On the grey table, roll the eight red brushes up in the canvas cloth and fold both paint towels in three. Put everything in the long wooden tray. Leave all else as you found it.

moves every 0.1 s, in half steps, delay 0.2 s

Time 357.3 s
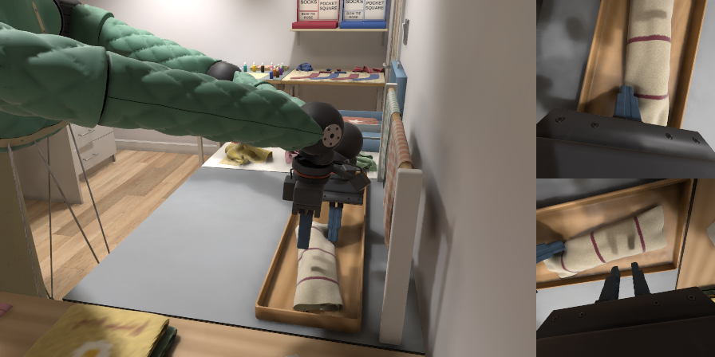C523 R516602426492600502483501401021e409509374 L534620456487588455402497522000e465553583

L486498504
L488496504
L488496504500500500510
L490498504500500500507
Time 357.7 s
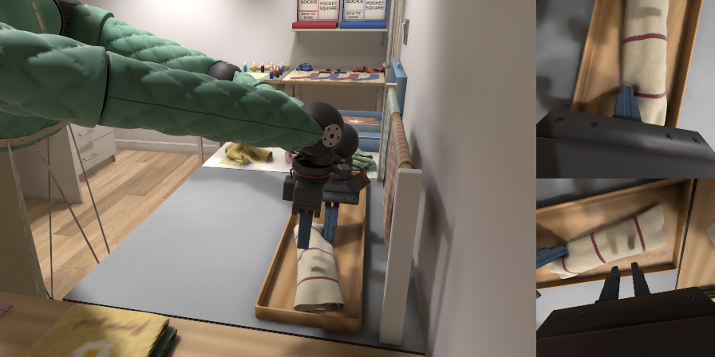C523 R516602426492600502483501401021e409509374 L532620457487588455402497522000e465553585

L492498504500500500509
L492496504
L492496504500500500504
hold
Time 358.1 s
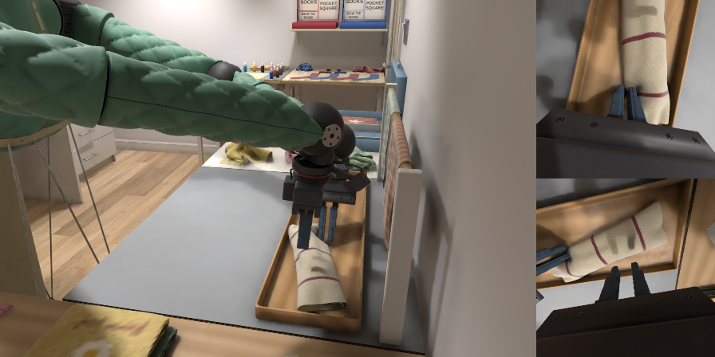C523 R516602426492600502483501401021e409509374 L530620457487588455402497522012e465553586

hold
L496494502
L496492502
L498490502
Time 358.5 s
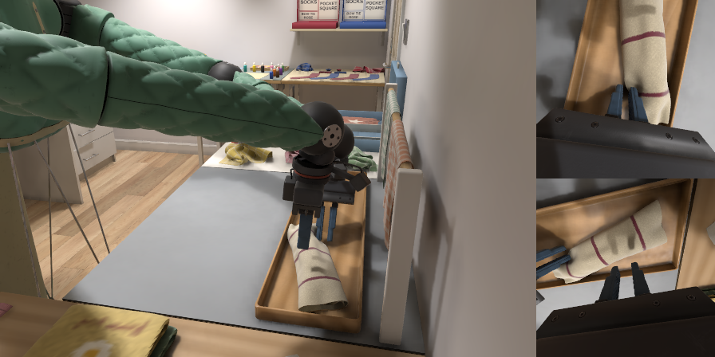C523 R516602426492600502483501401021e409509374 L530620457487588455402497522012e465553587

L498490502500500500505
L500492502
L502494502500500498513
L506496500498500496500
